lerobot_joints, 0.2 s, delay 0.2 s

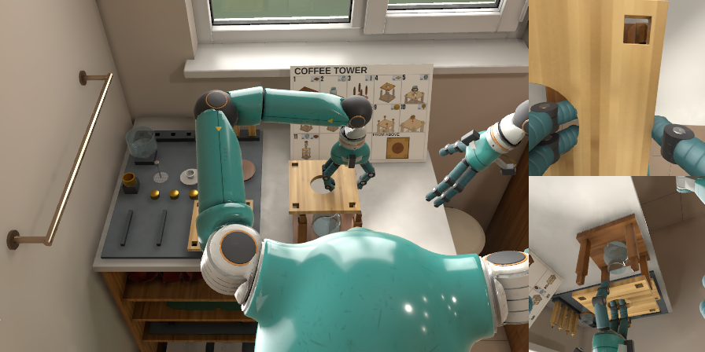R joints 61 86 -22 131 -61 76 79, 328 -171 1134, 14 53 -84, -97 24 -1, 126, tips 0 -75 146, 12 74 147, -12 74 147. L joints 105 42 -82 104 -78 82 -2, 396 23 1007, 0 0 -100, 8 -100 0, 48, tips 0 32 145, 12 -33 147, -12 -33 146. Torso joints 485. Base. Camera -471 95 1971, 67 10 -74, 11 -99 -4
{"right_j1.pos": 61.2, "right_j2.pos": 86.3, "right_j3.pos": -21.5, "right_j4.pos": 130.7, "right_j5.pos": -61.1, "right_j6.pos": 76.1, "right_j7.pos": 78.7, "right_grip.pos": 100, "right_thumb_x.pos": 0.0, "right_thumb_y.pos": -74.9, "right_thumb_z.pos": 145.6, "right_index_x.pos": 11.5, "right_index_y.pos": 73.7, "right_index_z.pos": 146.7, "right_middle_x.pos": -11.5, "right_middle_y.pos": 73.7, "right_middle_z.pos": 146.7, "left_j1.pos": 105.5, "left_j2.pos": 41.7, "left_j3.pos": -82.2, "left_j4.pos": 104.0, "left_j5.pos": -77.6, "left_j6.pos": 82.1, "left_j7.pos": -2.4, "left_grip.pos": 38, "left_thumb_x.pos": 0.0, "left_thumb_y.pos": 31.7, "left_thumb_z.pos": 144.8, "left_index_x.pos": 11.5, "left_index_y.pos": -32.8, "left_index_z.pos": 146.6, "left_middle_x.pos": -11.5, "left_middle_y.pos": -33.2, "left_middle_z.pos": 146.4, "t1.pos": 484.9, "forward.pos": 0.0, "left.pos": 0.0, "turn_left.pos": 0.0}

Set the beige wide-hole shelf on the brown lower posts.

{"right_j1.pos": 61.1, "right_j2.pos": 86.3, "right_j3.pos": -21.5, "right_j4.pos": 130.7, "right_j5.pos": -61.0, "right_j6.pos": 76.0, "right_j7.pos": 78.6, "right_grip.pos": 100, "right_thumb_x.pos": 0.0, "right_thumb_y.pos": -74.9, "right_thumb_z.pos": 145.6, "right_index_x.pos": 11.5, "right_index_y.pos": 73.6, "right_index_z.pos": 146.8, "right_middle_x.pos": -11.5, "right_middle_y.pos": 73.6, "right_middle_z.pos": 146.8, "left_j1.pos": 106.1, "left_j2.pos": 38.2, "left_j3.pos": -82.5, "left_j4.pos": 102.2, "left_j5.pos": -78.5, "left_j6.pos": 82.1, "left_j7.pos": -0.6, "left_grip.pos": 26, "left_thumb_x.pos": 0.0, "left_thumb_y.pos": -2.6, "left_thumb_z.pos": 131.2, "left_index_x.pos": 11.5, "left_index_y.pos": -3.7, "left_index_z.pos": 137.6, "left_middle_x.pos": -11.5, "left_middle_y.pos": -6.2, "left_middle_z.pos": 138.5, "t1.pos": 484.8, "forward.pos": 0.0, "left.pos": 0.1, "turn_left.pos": 0.0}
